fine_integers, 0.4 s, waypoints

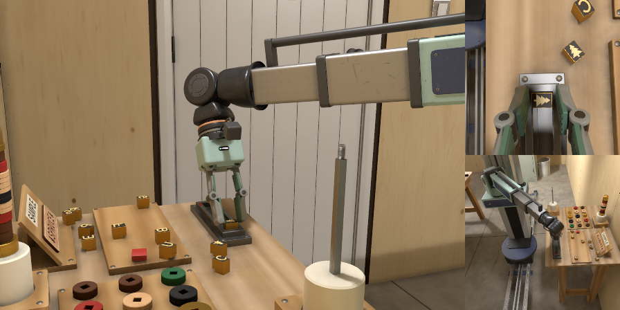R 438 444 825, -50 0 -87, -2 100 0, 28. Base. Camera -353 719 1140, 91 -32 -24, -33 -94 0
43817,44389,82498,220,-26188,-5,2817,0,0,0

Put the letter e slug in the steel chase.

43909,47574,85169,7061,-28189,-1181,3317,3,-1,1
